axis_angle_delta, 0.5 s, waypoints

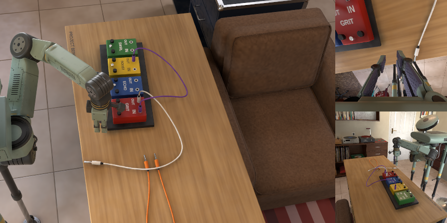R 522 60 118, -2 7 -100, -23 -97 -7, 28. Base. Camera 468 -905 1540, 17 56 -81, 97 -21 6

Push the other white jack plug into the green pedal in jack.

position: -2.4 -9.4 -3.7; rotation: 0.09 0.98 -0.16 21.0
base: 0.0 0.0 0.0
